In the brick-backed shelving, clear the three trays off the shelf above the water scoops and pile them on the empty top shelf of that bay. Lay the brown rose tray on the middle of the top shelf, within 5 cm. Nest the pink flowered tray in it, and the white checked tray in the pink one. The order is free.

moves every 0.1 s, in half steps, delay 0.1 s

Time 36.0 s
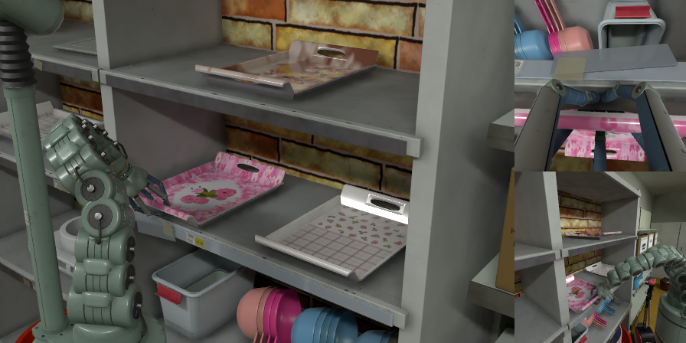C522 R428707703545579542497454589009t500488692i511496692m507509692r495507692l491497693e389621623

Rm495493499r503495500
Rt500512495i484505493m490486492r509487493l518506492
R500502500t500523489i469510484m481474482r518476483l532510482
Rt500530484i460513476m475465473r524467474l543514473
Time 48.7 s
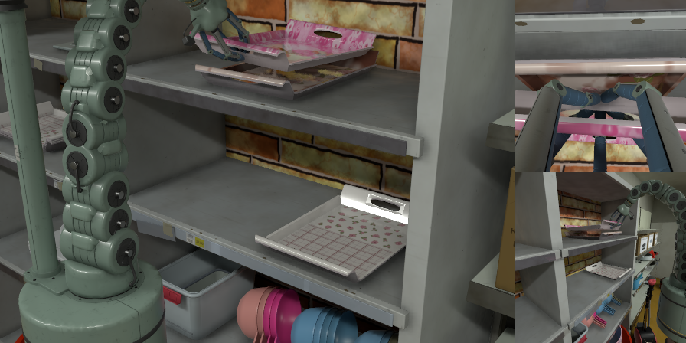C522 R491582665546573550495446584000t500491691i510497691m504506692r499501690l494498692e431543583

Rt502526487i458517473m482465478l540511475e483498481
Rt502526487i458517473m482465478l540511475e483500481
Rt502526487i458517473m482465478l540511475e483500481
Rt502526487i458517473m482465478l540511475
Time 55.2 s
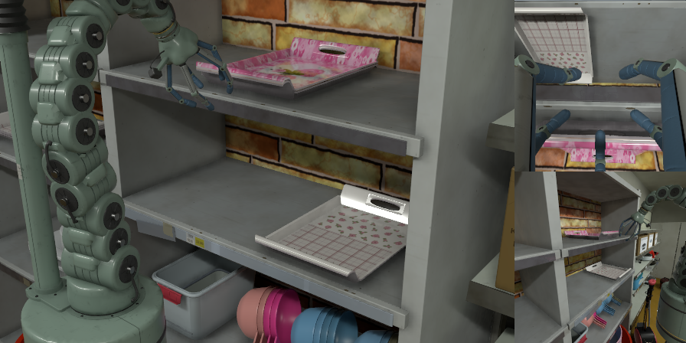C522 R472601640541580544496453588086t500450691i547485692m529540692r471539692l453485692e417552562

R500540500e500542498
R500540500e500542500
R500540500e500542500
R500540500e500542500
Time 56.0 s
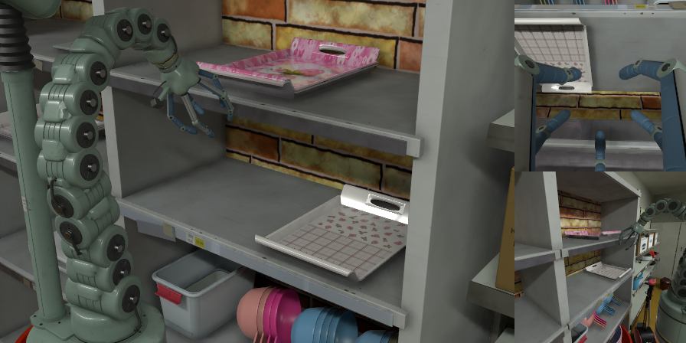C522 R472617640541580544496453588086t500450691i547485692m529540692r471539692l453485692e417570562

R500502502
hold
hold
hold
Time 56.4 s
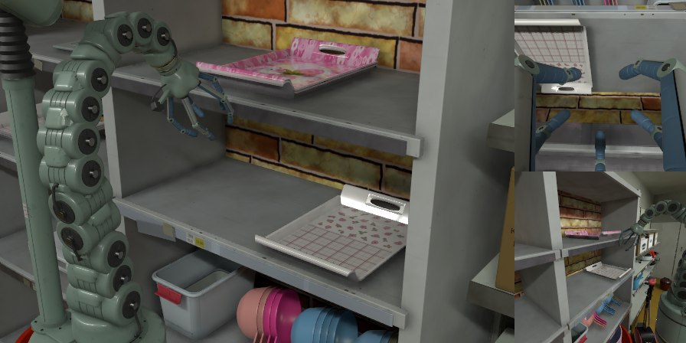C522 R472618640541580544496453588086t500450691i547485692m529540692r471539692l453485692e417572562

R501508490502498500500t500499500i501500500r499502500l499500500
R505516478504496502500t500493500i506498500m504505500r496506500l493498500
R514530461504496504500t500488500i511496500m507510500r492510500l488496500
R521546451504494506500t500489500i511497500m507509500r493509500
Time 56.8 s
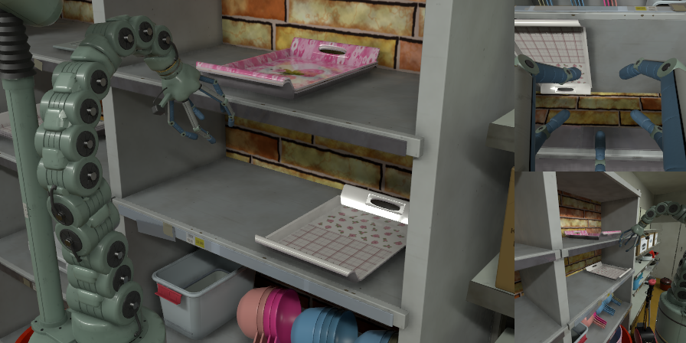C522 R472620638540579546495452588091t500448691i549484692m530541692r470541692l451484692e417572559

R535564448504494506500
R545572443502494506500
R558578455500496506500
R566580468500496506500l499500500
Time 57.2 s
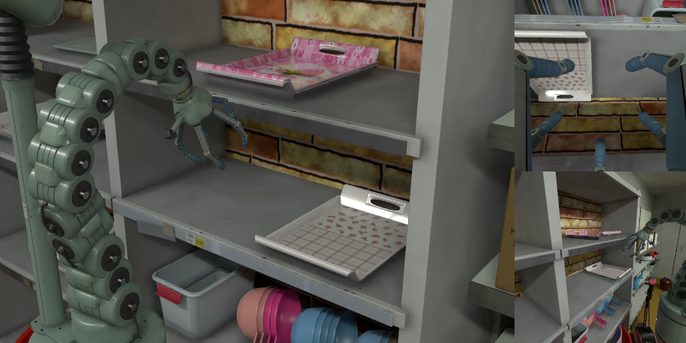C522 R479632628534579550493449586112t500437691i559481692m537550692r463550692l441481692e424577545

R573582472498498504500
R577578474500500502500
R575582474500500502500
R575582472500498502500
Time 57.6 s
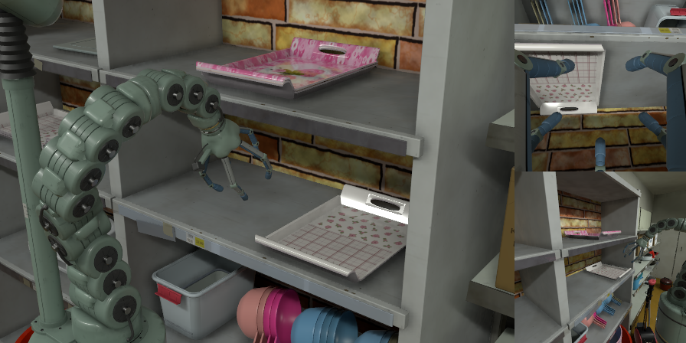C522 R493649622530580552493448585113t500437691i560481692m537550692r463550692l441481692e438584540

R574582466502500502500
R572582464504500502500
R570584460504500502500
R568584458502498502500
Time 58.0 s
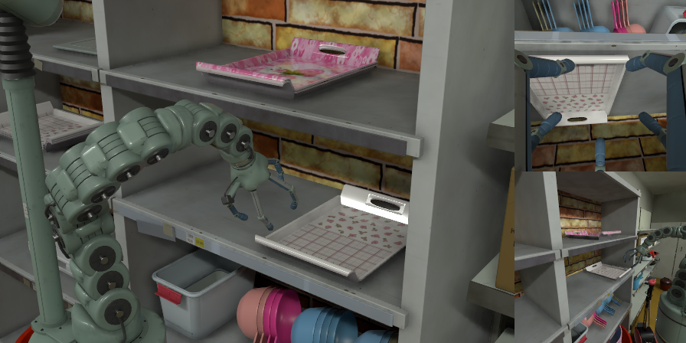C522 R508665616528579554493445583113t500437691i560481692m537550692r463550692l441481692e452594535

R560574463502498500500
R548562467502500500500
R535544476
R521530483500502500500
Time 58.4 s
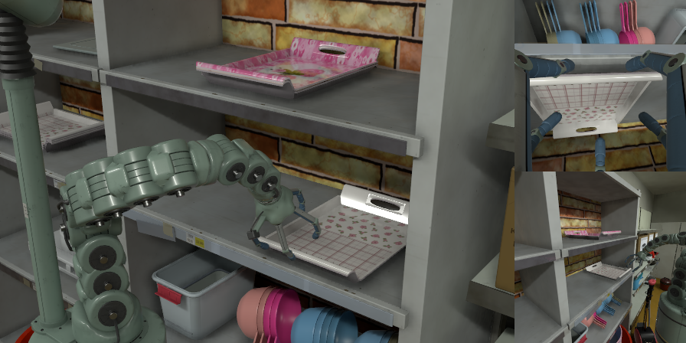C522 R520681609525578557492443582113t500437691i560481692m537550692r463550692l441481692e463606529

R510516491
hold
R500500500
hold
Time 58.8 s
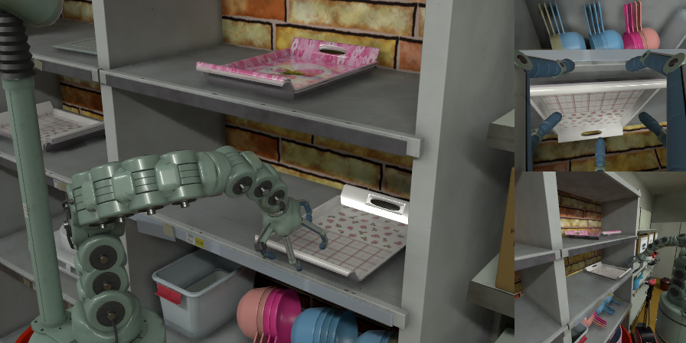C522 R523685606526578557492443582113t500437691i560481692m537550692r463550692l441481692e465609527

hold
R502504504t500505500i496501500m497496500r503496500l504501500
R505508510
R509516518i496501500m497496500r503496500l505501500
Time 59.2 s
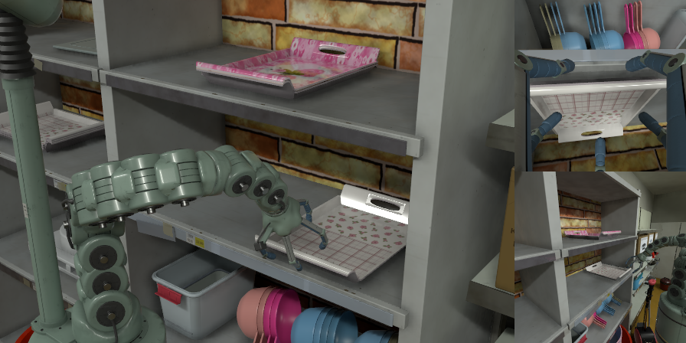C522 R523685606526578557492443582112t500437691i560481692m537550692r463550692l441481692e466609528

R513522523t500504500i496501500m497496500r503496500l505501500
R518528529t500504500i496501500m497496500r503496500l505501500
R518532533t500505500i495501500m497496500r503496500l505502500
R516534533t500505500i495501500m497496500r503496500l505502500
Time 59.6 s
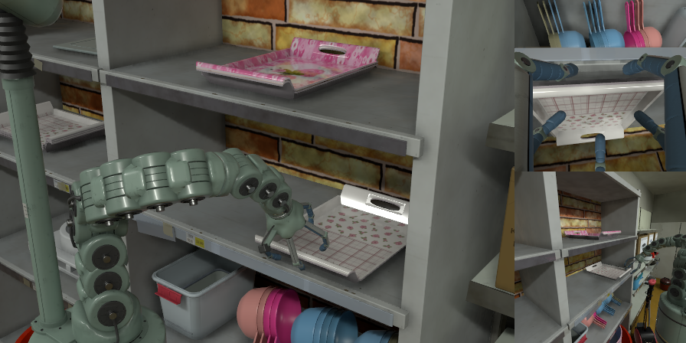C522 R526689611526578557492443582097t500445691i554483692m532544692r468544692l448483692e470610532

R516532533502502498500t500505500i495502500m497496500r503496500l505502500
R516528527t500505500i495502500m497496500r503496500l505502500
R511526521t500505500i495502500m497496500r503496500l505502500
R509522518t500505500i495502500m497496500r503496500l505502500
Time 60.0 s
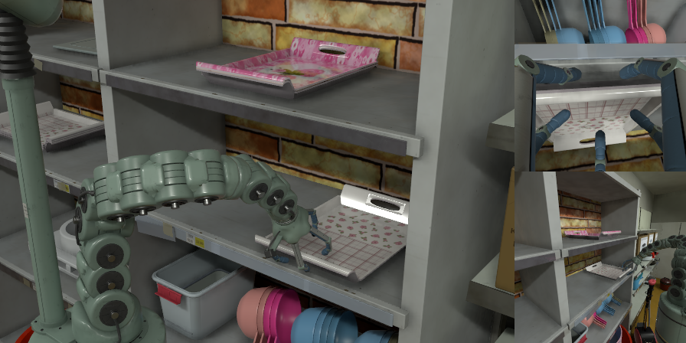C522 R529695617526578557493442581086t500450691i548484692m529540692r471540692l453485692e476613538

R507518514t500504500i495502500m497496500r503496500l505502500
R505516510t500505500i495502500m497496500r503496500l505502500
R502514508t500505500i495502500m497496500r503496500l505502500
R502512508t500505500i495502500m497496500r503496500l505502500
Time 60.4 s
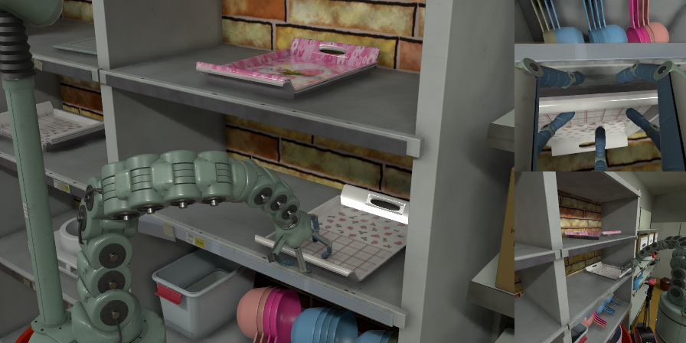C522 R531700621527577557493442581073t500457691i541487692m525534692r475534692l460487692e479615541

R502510506t500505500i494502500m497496500r503495500l505502500
R502510504t500505500i494502500m497495500r503495500l505502500
R502508504t500505500i494502500m497495500r503495500l505502500
R502508504t500505500i494502500m497495500r503495500l505502500
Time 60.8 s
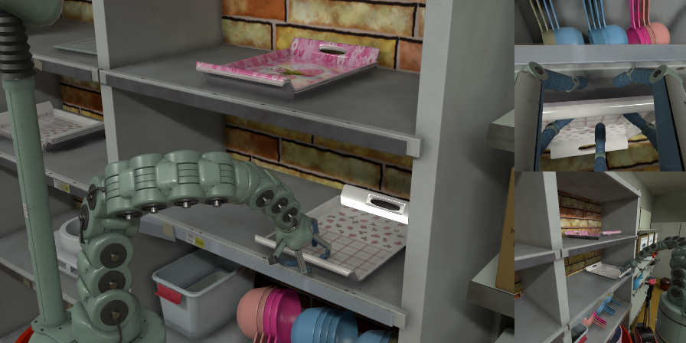C522 R531702622527578557493442581059t500464691i534489692m521529692r479529692l466489692e480616542

R502508502t500505500i494502500m497495500r503495500l505502500
R502508502t500505500i494502500m497495500r503495500l505502500
R502506504t500505500i494502500m497495500r503495500l505502500
R502506504t500505500i494502500m497495500r503495500l505502500
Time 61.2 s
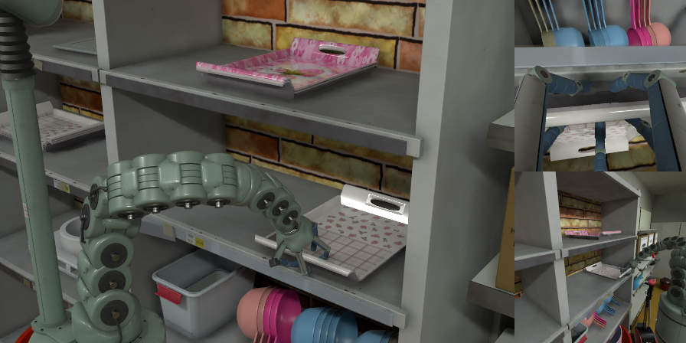C522 R531704623527577557493442581045t500471691i527491692m517523692r483523692l473491692e481617543

R500508504t500505500i494502500m497495500r503495500l505502500
R500508502t500505500i494502500m497495500r503495500l505502500
R502508502t500505500i494502500m497495500r503495500l505502500
R502506502t500505500i494502500m497495500r503495500l505502500
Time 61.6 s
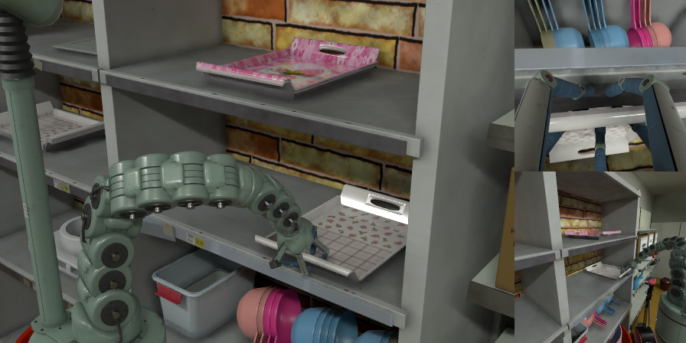C522 R532706624527577557493442581031t500478691i519494692m512517692r488517692l479493692e482618544

R500506504t500505501i494502500m497495500r503495500l505502500
Rt500505501i494502500m497495500r503495500l505502500
R500502500t500505500i494502500m496495500r503495500l505502500
Rt500507499i494502499m496495499r503495499l506502499
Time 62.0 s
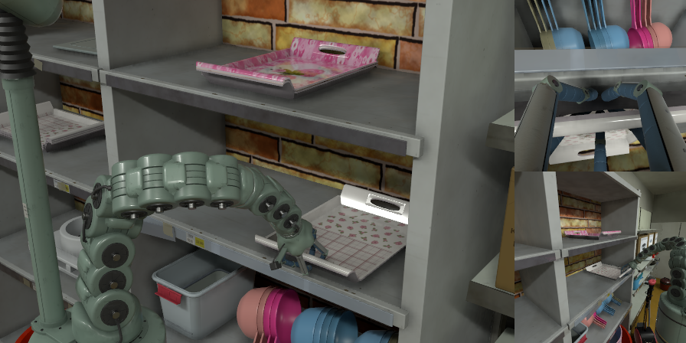C522 R532707624527577557493442581018t500484692i513496692m509513692r491512692l485495692e483618544

Rt500506499i498501499m496494499r503495499l506502499
Rt500505500m495494499r503496500l506502499
Rt500499500r503497500l506502499
Rt500499499m495493498r503496500l507502499
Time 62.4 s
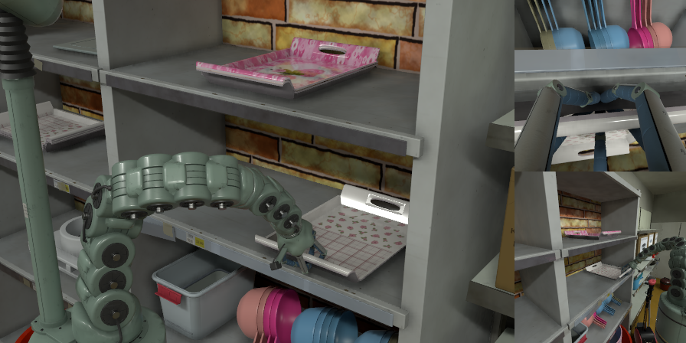C522 R532707624527577557493442581007t500490692i510497692m507510693r496506691l489496692e483618544

R500502500m494492498l507502499
Rl508503499
Rt500506498i491503496m493490494r505493496l510503495
Rt500517493i476508488m484478486r514481488l525508487
Rt500526487i463512479m476467476r522470478l538512476
Rt500527485i461513476m474464473r523468475l541513474
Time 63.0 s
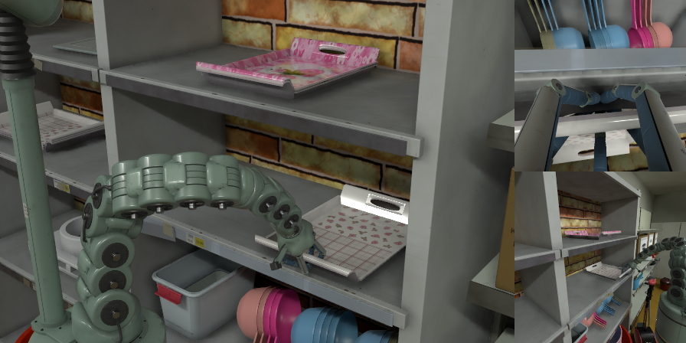C522 R532707624527577557493442581002t500491691i509497691m505507693r498502691l492497692e483618544

Rt500519491i470510484m480473482r518476483l531510483
Rt500517492i472509486m482475484r516477485l528509485
hold
Rt500518492
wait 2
R500498500
R500496500504500498500
R498490498508500496500i472509485m482474484r517477484l529509484
R498482496510500491500t500521490i468510482m480471481r519474481l533511481
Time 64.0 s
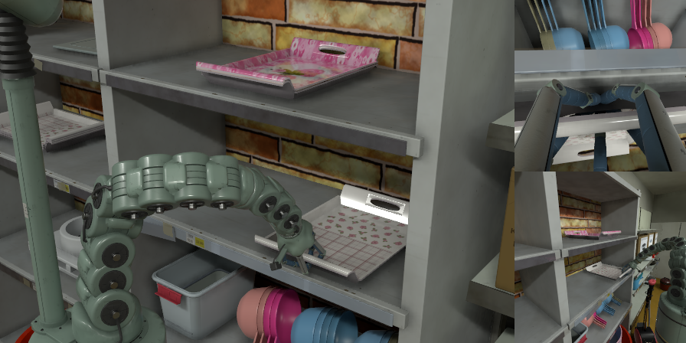C522 R532707624527577558492442581000t500491690i508497691m505506692r499502691l493498692e483619544

R498478496510500491500t500524488i464512479m477468478r521471478l536512478
R498476496510500491500t500526486i461513477m475465475r523468475l540513475
R498476496512500491500m475465475
R498476496513500489500m476466476
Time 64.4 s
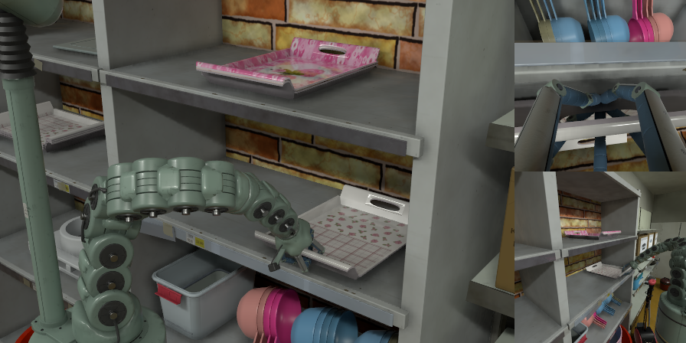C522 R532704624530573562490438578000t500491690i509497691m505506692r499502690l493498691e480619540

R498478498513500487500m476466476r523469476l539512476
R500478496513500487500
hold
R500492496
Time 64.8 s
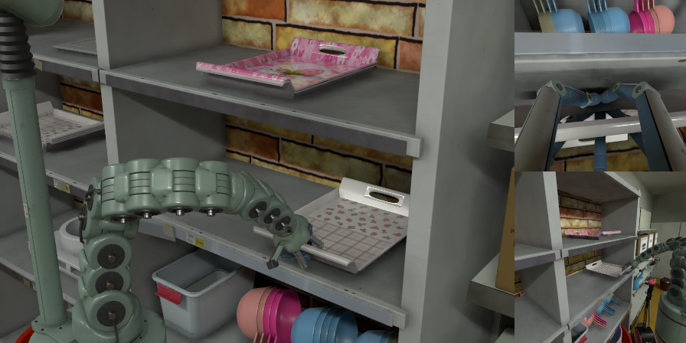C522 R531700624533570564488436576000t500491690i510497691m504506692r499501690l493498691e478618537

Rm477466476
R498498500514498491500m477466476l539512475
R500496498515498489500m477466476l539512475
R500496498515500489500m477466476l539512475
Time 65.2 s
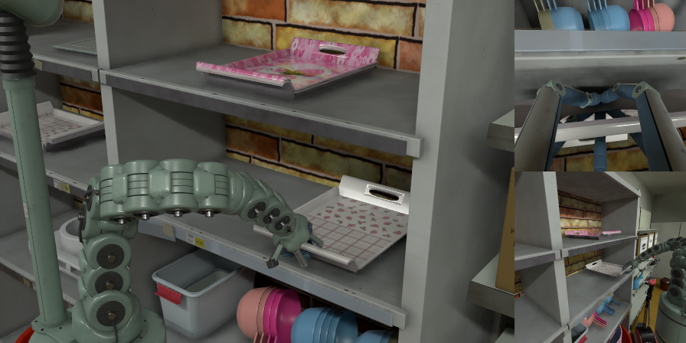C522 R531699624533569565487435575000t500491690i510497691m504506692r499501690l493498691e477619536

R498498498513500489500m477466476l539511475
Rm477465476r523469475l539511475
R498498498m478465476r523469475l539511475
R494494500m478465476r523469475l539511475
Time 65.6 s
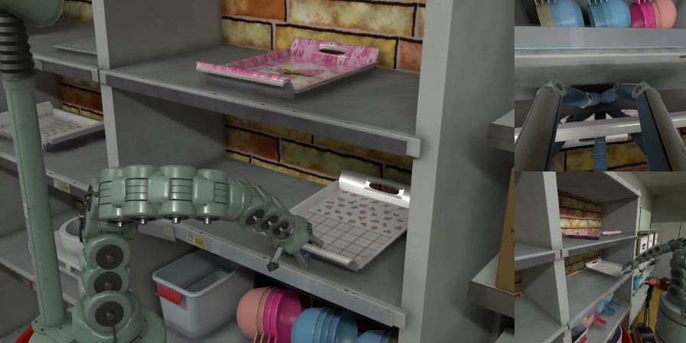C522 R532699624535566567485433573000t500491690i510497691m504506692r499501690l494498691e477621534

R488488505512498491500m478465476r524469475l540511475
R476474509512496491500m478465476r524469475l540511475
R463458516510494491500i460512476m478465476r524469475l540511475
R449442523510490491500i460512477m478465477r524469476l540511475
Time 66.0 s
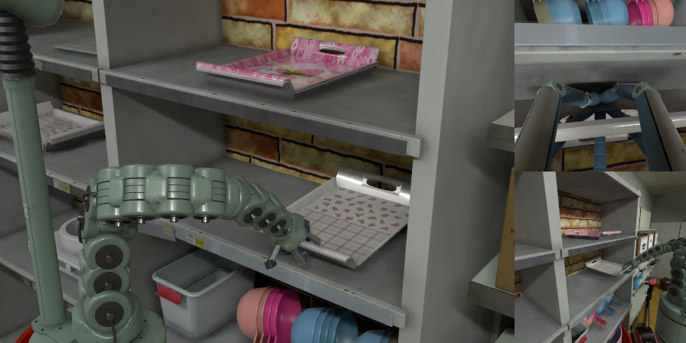C522 R529696625534565568485433573000t500491690i510497691m504506692r499501690l494498691e475619534

R437432528510488493500i460512476m479465477r524469475l540510475
R431426526510486493500i459512476m479465477r524469475l540510475
R427424522510484493500t501526487i459512477m479465477r524469475l540510475
R427426522512480491500t501526487i459512476m479465477r524469475l540510475
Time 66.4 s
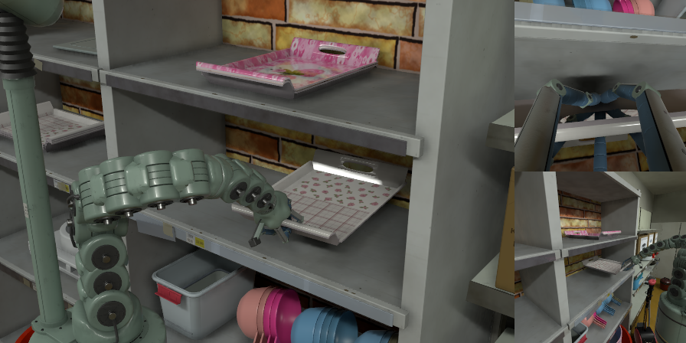C522 R517683630529566569479434572000t500491690i510497691m504506692r499501690l494498691e467610535

R425428518512480493500t501526487i459512476m479465477r524469475l540510475
R421430516512478493500i459512476m479465477r524470475l540510474
R417434515512476493500i459512476m480465477r524470475l540510474
R416438511510472495500i459512476m480465477r524470475l540510474e481486489
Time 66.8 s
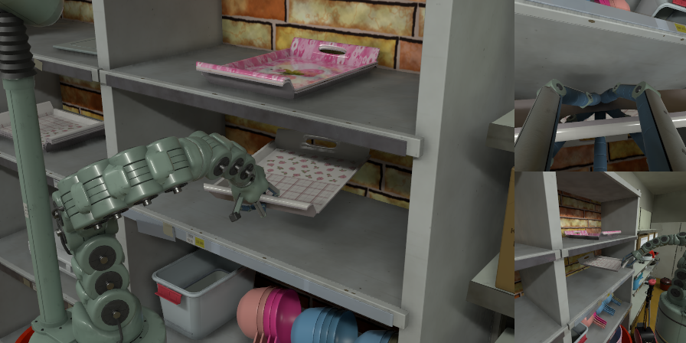C522 R503670634522566572471434569000t500491690i510497691m504506692r499501690l494498691e458605533

R416438507510472495500i459512476m480465477r524470475l540510475e485484491
R414440503512472495500i459512476m480465477r524470475l540509475e491496482
R410444497514468495500t501526486i459512476m480465477r524470475l540509475e499508476
R409450493514466495500t501526486i459512476m480465477r522469476l540510475e505510478
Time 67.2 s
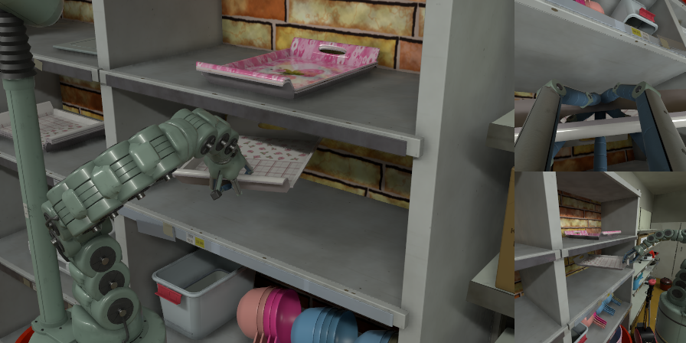C522 R482655636506567574457435563000t500491690i510497691m504506692r499501690l494498691e453599531

R411452491514466497500t501526487i459512476m480465478l540509475e501504480
R409456485514464497500t501526487i459512476m480465478l540509475
R407460481514462499500t501526487i459512476m480465478l540509475
R409464479514462499500t501526487i459512476m481465478r522470477l540509475
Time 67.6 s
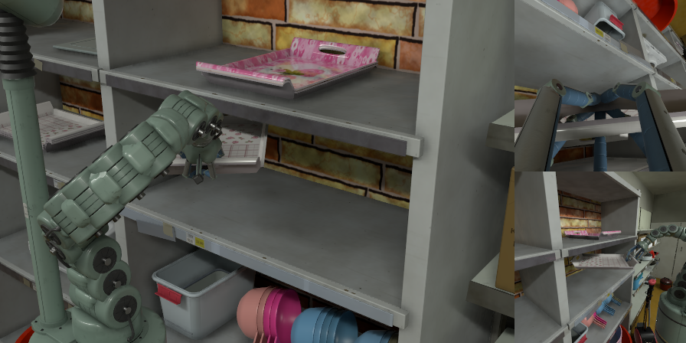C522 R462646634489568573442436550000t500491690i510497691m504506692r499501690l494498691e451597528

R413466477512462501500t501526487i459512476m481465478l540509475
R414470475510462501500t501526487i459512476m481465478l540509475
R414474471510460501500t501526487i459512476m481465478r522469476l540509475
R416478471510460503500t501526487i459512476m481465478r522470477l540509475
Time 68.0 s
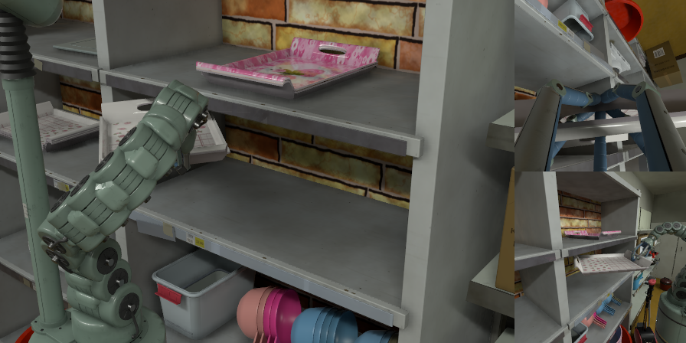C522 R442639629471568567430437533000t500491690i510497691m504506692r499501690l494498691e452597527

R416478467508462504500t501526486i459512476m481465478l540509475
R422480468508464504500t501526487i459512476m481465478l540509475
R432484472508468506500t501526487i459512476m481465479l540509475
R449486477508474508500t501526487i459512476m481465479l540509475
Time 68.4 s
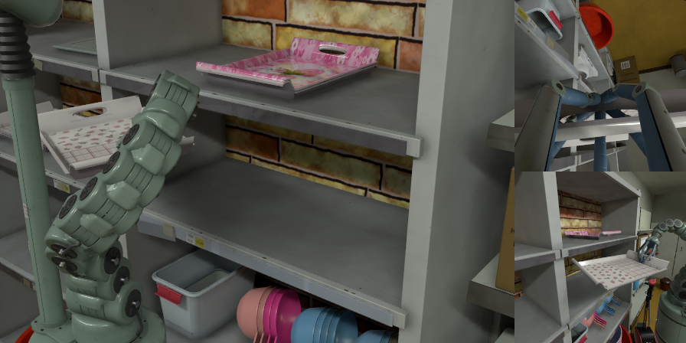C522 R424636622456570556422439515000t500491690i510497691m504506692r499501690l494498691e454595528

R467488484510484507500t501526487i459512476m482465479l540509475
R481492491510492507500t501526487i459512476m482465479l540509475
Rt501526487i459512476m482465479l540509475
Rt501526487i459512476m482465479l540509475
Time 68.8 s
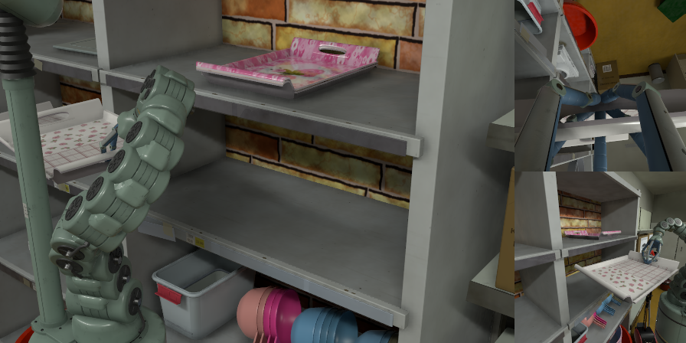C522 R415635618449571549421439505000t500491690i510497691m504506692r499501690l494498691e454594530

Rt501526487i459512476m482465479l540509475
R502494498509500514500t501526487i459512476m482465479l540509475
R502494498509500516500t501526487i459512476m482465479l540508475
R502494498511500515500t501526487i459512476m482465479l540508475
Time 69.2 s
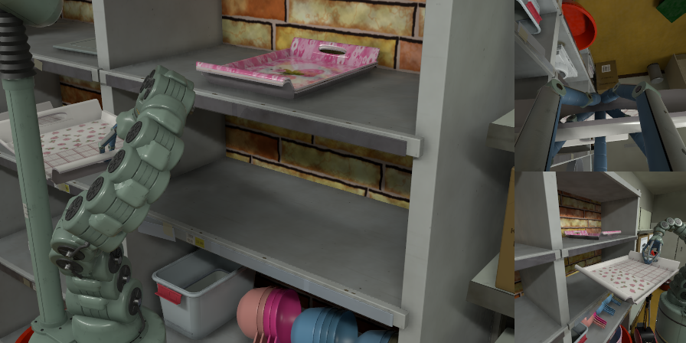C522 R415635618448570549421438505000t500491690i510497691m504506692r499501690l494498691e455595530

R502494498511500513500t501526487i459512476m482465479r522470476l540508475
Rt501526487i459512476m482465479l540508475
R502496500509500510500t501526487i459512476m482465479l540508475
R504496500t501526487i459512476m482465479l540508475
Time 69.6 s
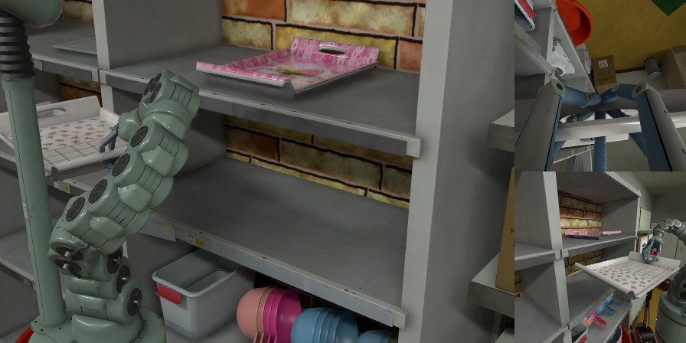C522 R414635618445568549424435504000t500491690i510497691m504506692r499501690l494498691e456597530

R502488498t501526487i459512476m483465479l540508475e502492500
R502474498511500509500t501526487i459512476m483465479l540508475e500480500
R500460500t501526487i459512476m483465479l540508475e508474500
R502450498t501526487i459512476m483465479l540508475e516470497
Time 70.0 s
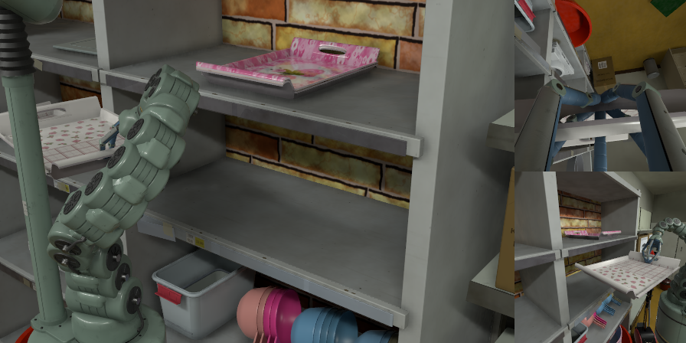C522 R414633618445568548424435505000t500491690i510497691m504506692r499501690l494498691e455593530

R502440496t501526487i459512476m483465479l540508475e516462499
R502442498t501526487i459512476m483465479l540508475e516464499
R502446498t501526487i459512476m483465479l540508475e516466499
R502452498t501526487i459512476m483465480l540508475e518470497
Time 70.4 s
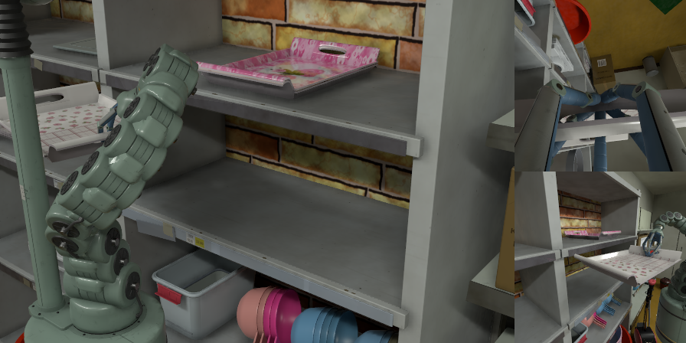C522 R414622618445568548424435505000t500491690i510497691m504506692r499501690l494498691e454583530

R502452498t501526487i459512476m483465480l540508475e518470497
R502450498t501526487i459512476m483465480l540508475e516468497
R502448498t501526487i459512476m483465480r523470476l540508476e516466497
R502448498t501526487i459512476m483465480r523470476l540507476e516466497
